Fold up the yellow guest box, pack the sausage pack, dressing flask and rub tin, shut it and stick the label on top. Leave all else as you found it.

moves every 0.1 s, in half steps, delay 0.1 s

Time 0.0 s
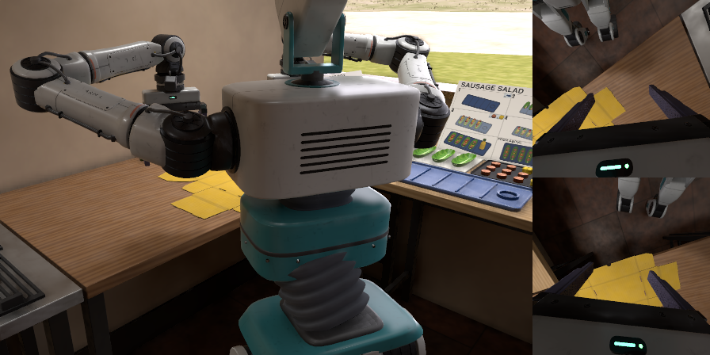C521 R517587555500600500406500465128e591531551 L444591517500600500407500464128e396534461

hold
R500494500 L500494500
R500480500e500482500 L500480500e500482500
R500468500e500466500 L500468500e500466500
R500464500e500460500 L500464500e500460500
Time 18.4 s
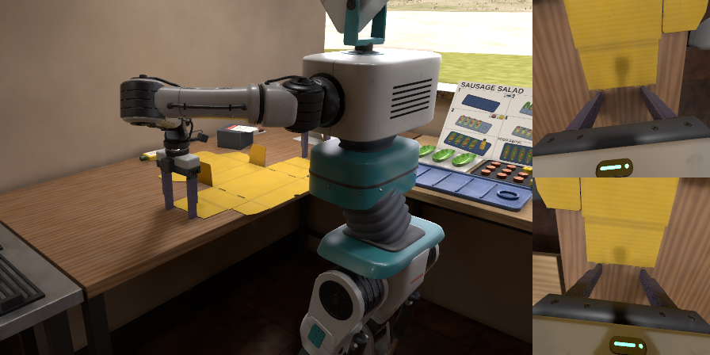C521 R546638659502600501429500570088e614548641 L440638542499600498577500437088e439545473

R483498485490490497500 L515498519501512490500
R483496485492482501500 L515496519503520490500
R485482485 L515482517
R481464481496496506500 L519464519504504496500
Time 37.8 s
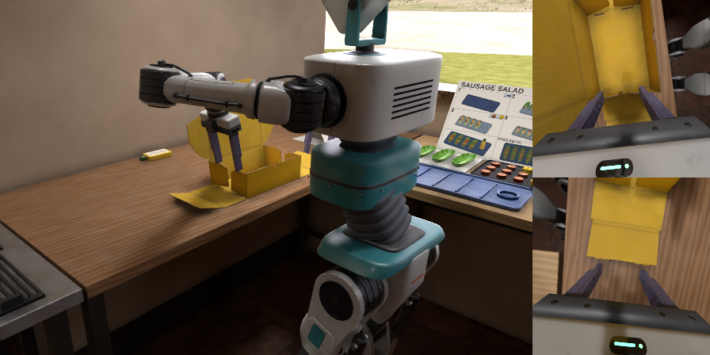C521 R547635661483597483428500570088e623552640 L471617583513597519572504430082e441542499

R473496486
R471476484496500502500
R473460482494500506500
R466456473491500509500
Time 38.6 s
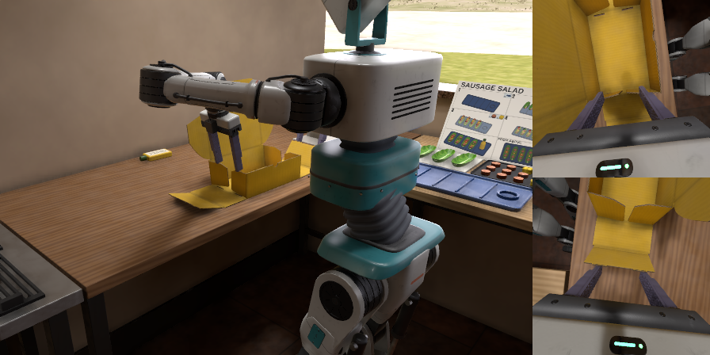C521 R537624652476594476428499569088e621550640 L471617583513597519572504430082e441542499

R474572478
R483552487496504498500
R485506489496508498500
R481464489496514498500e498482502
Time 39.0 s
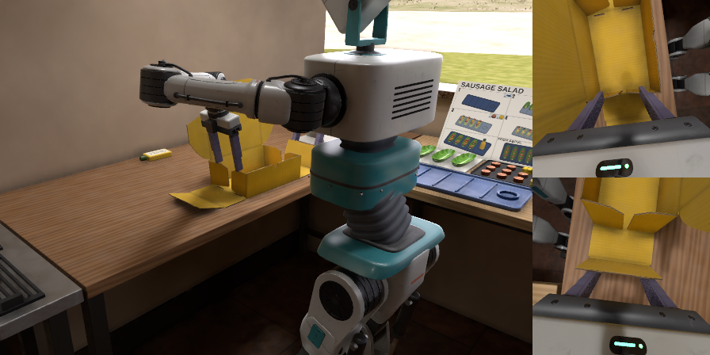C521 R532631647474593473429500570088e618554641 L471617583513597519572504430082e441542499

R473442480494520496500e492472503
R458440469492524493500e482474505
R451448460491526491500e474478504
R441462454492530493500e470482504
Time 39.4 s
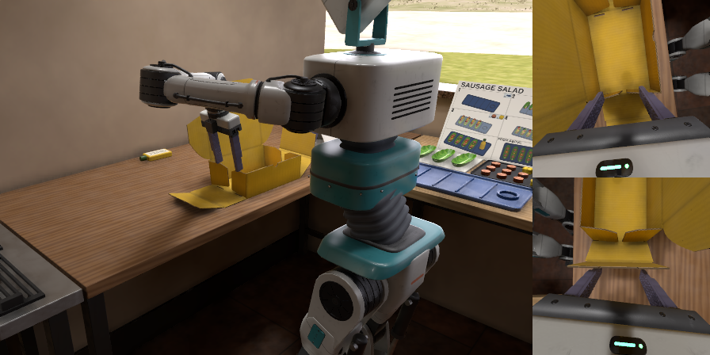C521 R528621642474593474438505579088e616549641 L471617583513597519572504430082e441542499

R437476453494532496500e466484503
R441490456498530498500
R447498460506524500500
R455504463514518501500
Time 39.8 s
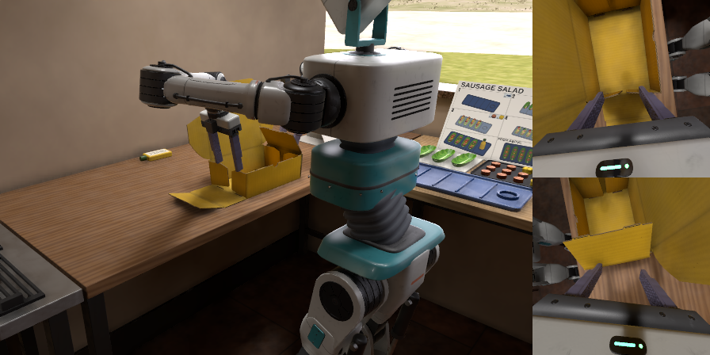C521 R515615630472593477459510591088e607545642 L471617583513597519572504430082e441542499

R456508467520514501500
R466520475528510500500
R481528491534508499500
R490528505536508499500
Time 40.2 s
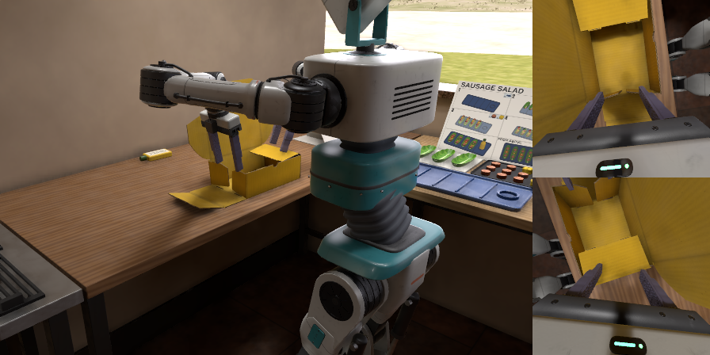C521 R509616624471596497467493594088e600541642 L471617583514597519572503430082e441542499

R491522511538506499500
R489518515540504501500
R491518519538504503500
R492516521538504505500
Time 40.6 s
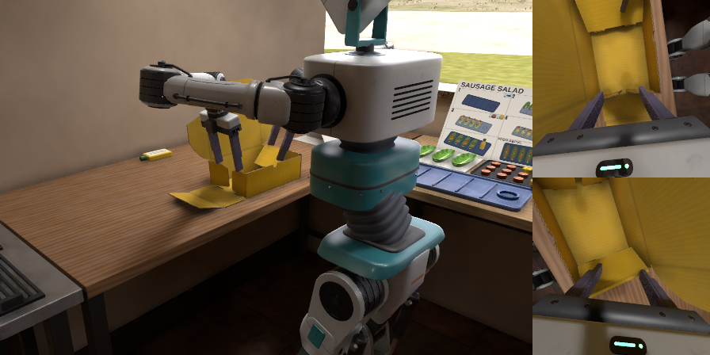C521 R507619625470592525471466590088e591540641 L471617583514597519572503430082e441542499

R492516521537502509500
R490514521537500511500
R492512521535500509500e461510491
R501510518528490498500
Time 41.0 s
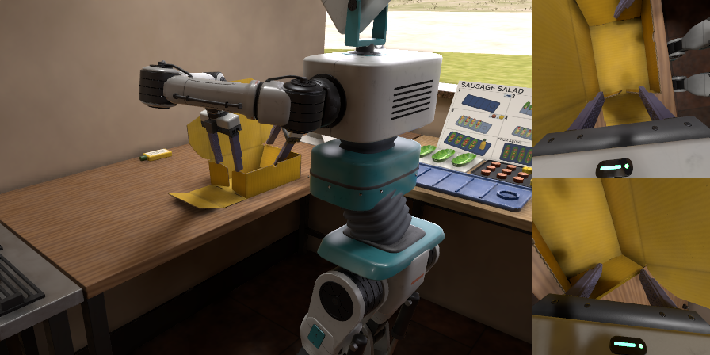C521 R505621628464579549476441577088e583542639 L471617583514597519572503430082e441542499

R509506517519480487500 L497550490492500497483
R513504517511480483500 L497552490
R515504519509484485500 L497556490
R516504521507490486500
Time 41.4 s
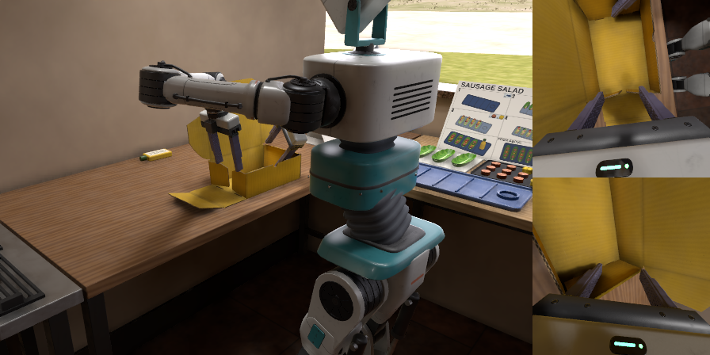C521 R505622629461575553465434567089e583541639 L471617583514597519571503430082e441542499

R518506523 L495556488
R509514515501502486500
R509524513499508482500 L495550492
R509532513499508480500
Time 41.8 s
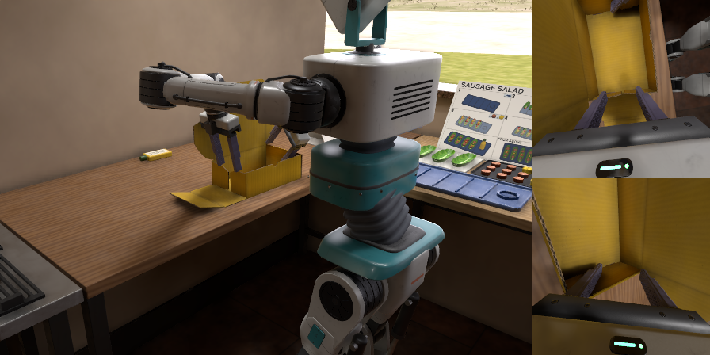C521 R507622630463577553459436565087e583540639 L471618583516597517571501430067e441543500

R509540509498506478500
R509546509494504477500
R510552507490500479500
hold
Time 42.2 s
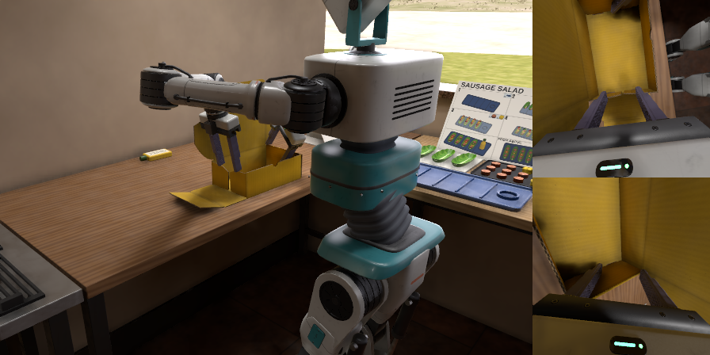C521 R507623630470578556458437566089e578540637 L471618583516597518572501430067e441543500

R509552509
hold
hold
R506536506486504493503 L494550494494500504519
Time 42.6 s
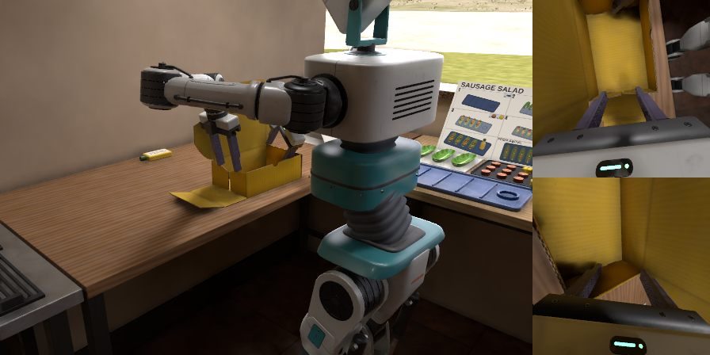C521 R507623630470577556458436565091e578540637 L471618583516597518572501430067e441543500

R502520502484508503500
R500504500485508509500
R498488502489510513494e522494506
R494490502493510514500
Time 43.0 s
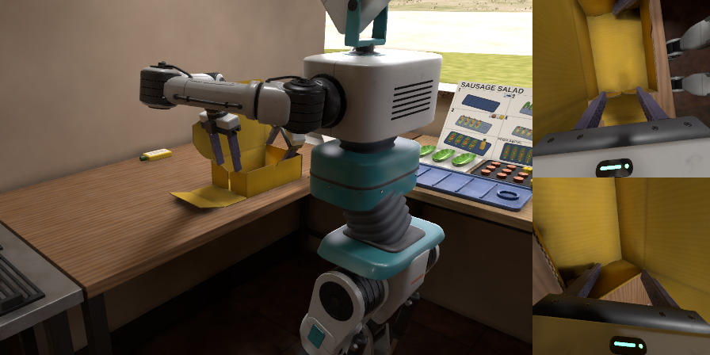C521 R507623629467577555465436569094e580541638 L471617583514597518572502430079e441542500

R492500503497506510500
R498510506502494498500
R505508510509484489500
R509506513511480485500
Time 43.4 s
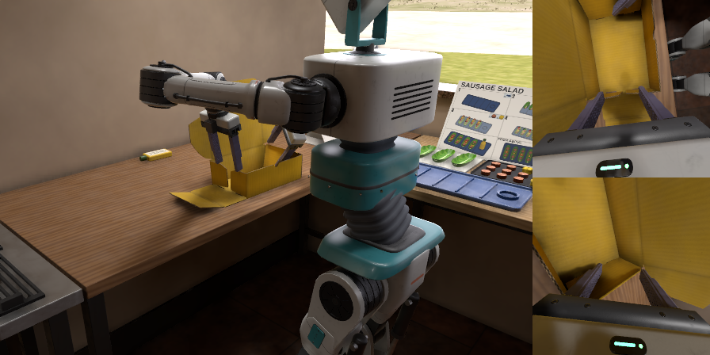C521 R507622629463575554469435570088e583540639 L471617583513597518572503430081e441542499

R509504513509482485500
R509504513507488488500
L499556490492500497484
R513506517503498492500
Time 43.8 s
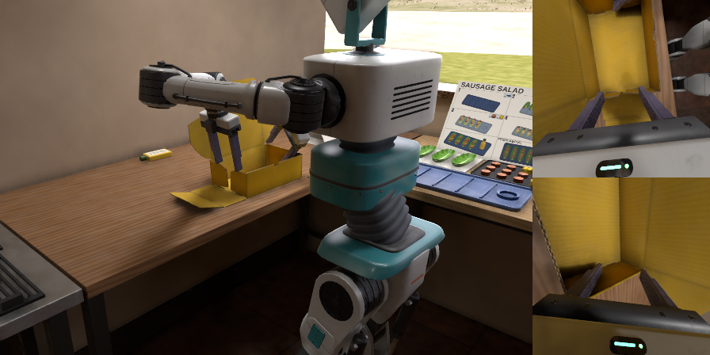C521 R507622629461575553458434562089e584539639 L471617583514597519572503430081e441542499

R513508519503500490500
R509516515503504488500
R507524513501508484500
R507534511499510482500
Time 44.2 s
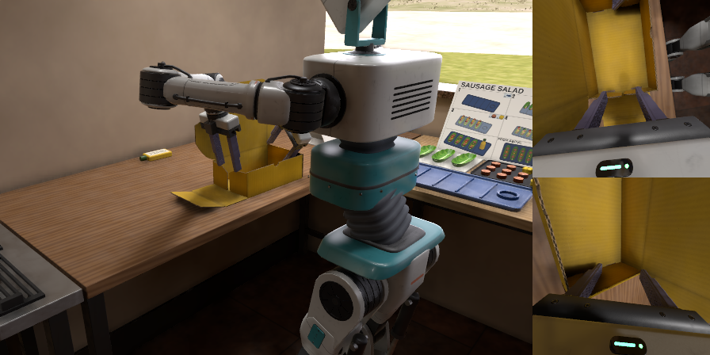C521 R508622630463576553457435563088e584539639 L471618583515597517572501430066e441543500

R507540509497510482500
R508546507493506481500
R506550506489504483500
R506550506487502485500
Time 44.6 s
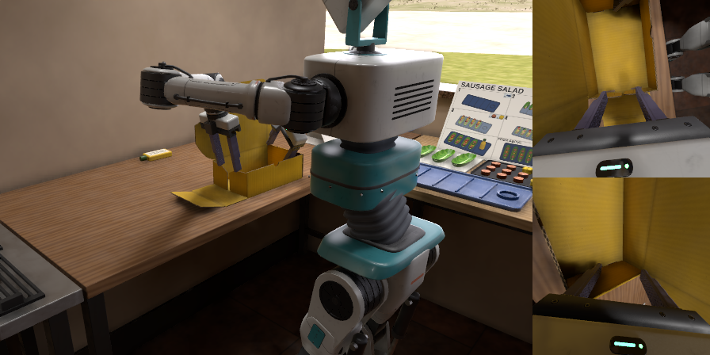C521 R508623630471577556456437564091e578539637 L471618583516597517572501430066e441543500

R506550506
R506550506485500487506
hold
hold
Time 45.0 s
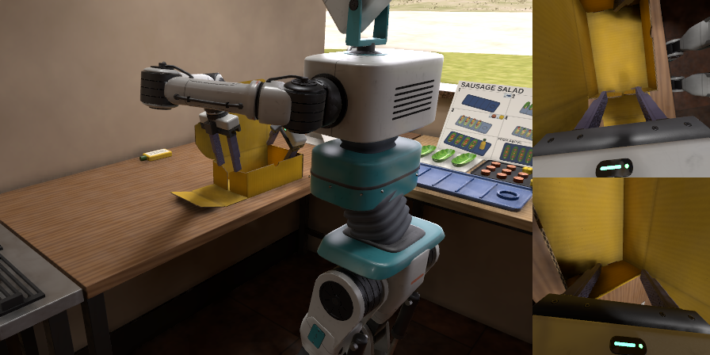C521 R508623630472577558456436563092e577539637 L471618583515597517572501430066e441543500

hold
hold
hold
R506534504482506493500e512500505
R508516501480510501500
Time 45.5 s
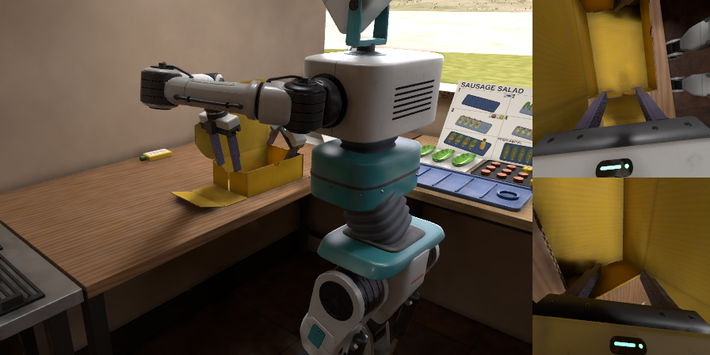C521 R508623630472577558456436563091e577539637 L471618583516597517572501430066e441543500

R510500501482514505500
R514488499487514507500
R512488495490506499500
R511496491491496489500
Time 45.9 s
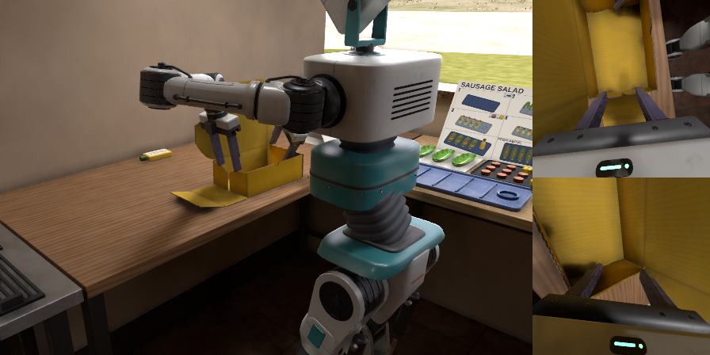C521 R510621629472580552464441572088e582538638 L471618583515597517572501430066e441543500

R510504497493490487500
R510508505497488490500
R509518509501492488500
R510528507501500486500
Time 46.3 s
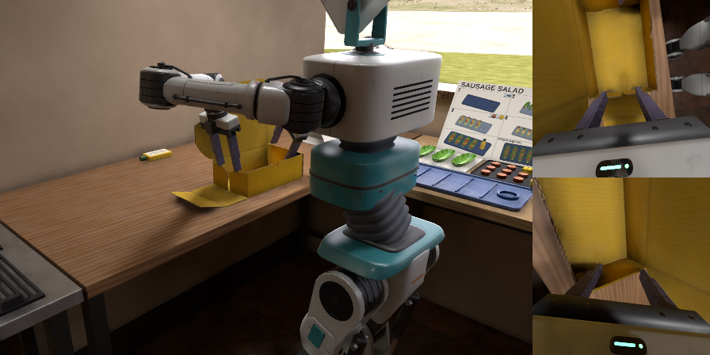C521 R512620628473584547457446572088e585536639 L471618583516597517572501430066e441542500

R511536509499504482500
R511542509495502482500
R511548509491500481500
R511554509490498479500
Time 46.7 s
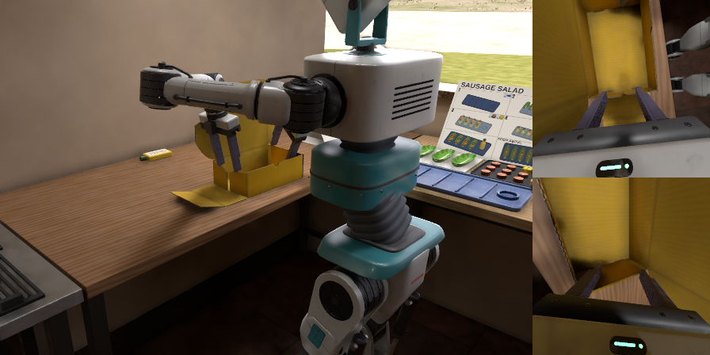C521 R512621627478585548454448572088e581536638 L471618583516597517572501430066e441543500

R511558509488498479500
R511560509486498479500
hold
hold
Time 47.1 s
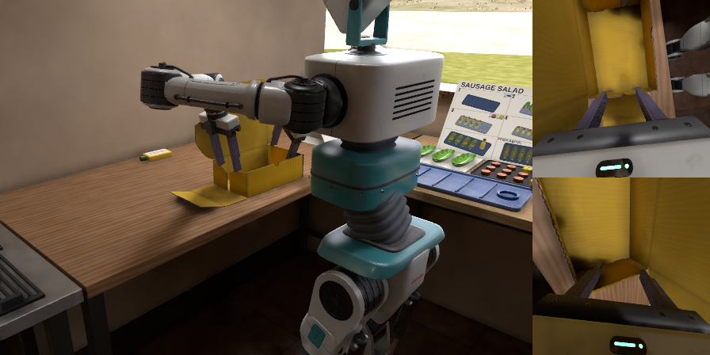C521 R512622627480585548454448572088e580537638 L471618583516597518572501430066e441543500

R512548507487502487500 L494518494
R512536505488506493500 L498490496
R512532507488506493500 L521472520502502496500
Re504502502 L543466545511506491531
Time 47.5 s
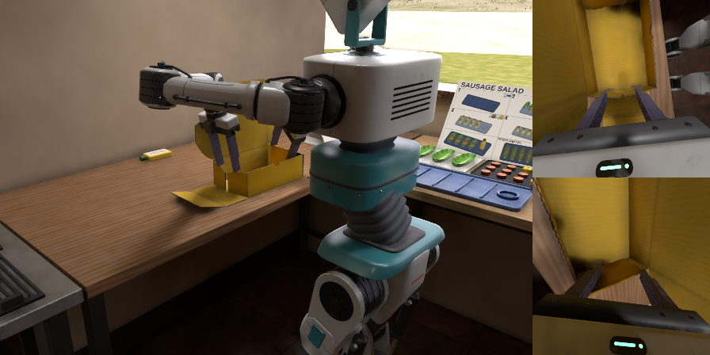C521 R512622627480584550456447572090e580537638 L471617582515598515572500430065e441542500

L552496554513504487500
L552532556515502483500e506526527
L541556547513500485500
R508532501 L528568534511500489500
